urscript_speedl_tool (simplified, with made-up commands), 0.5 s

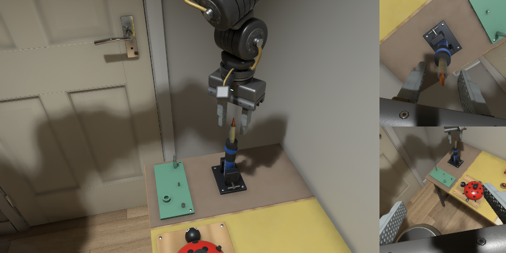R -254 86 148, 44 64 63, 84 -6 -53, 110. L 87 400 488, 0 100 0, -79 0 61, 46. Camera 586, -2 64 77, 100 3 0

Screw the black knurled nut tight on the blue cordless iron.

right: speedl(in_tool([0.000, 0.000, 0.000, 0.00, 0.00, 0.00]), a=5)
right: rq_move(0)
left: speedl(in_tool([0.060, 0.083, -0.129, 0.01, 0.00, -0.26]), a=5)
left: rq_move(118)
